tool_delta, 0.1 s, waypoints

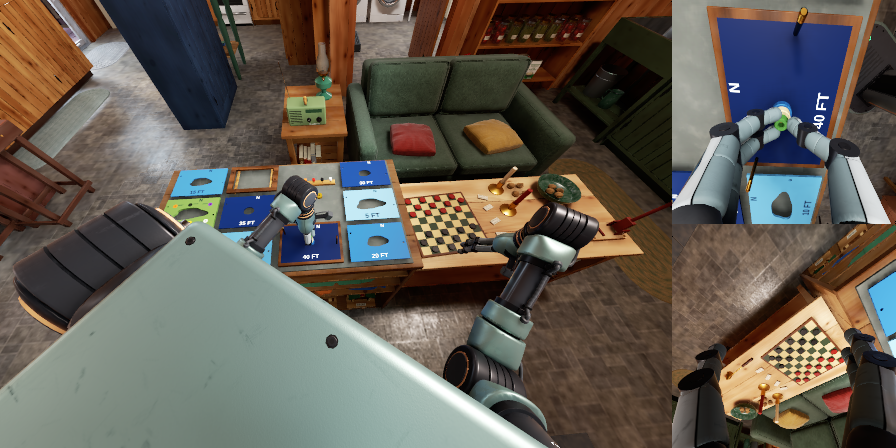R 427 581 242, 8 99 13, -85 0 53, 126, tips 0 -75 146, 12 74 147, -12 74 147. L -93 683 373, 0 100 0, 7 0 -100, 5, tips 0 11 145, 12 -11 146, -12 -11 146. Base. Head 32 58. Camera 757, 0 85 53, 100 0 0

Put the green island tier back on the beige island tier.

R500500500500502500500 L499500503500500502495t500495498i500505498m500504498 B500500500 E499500
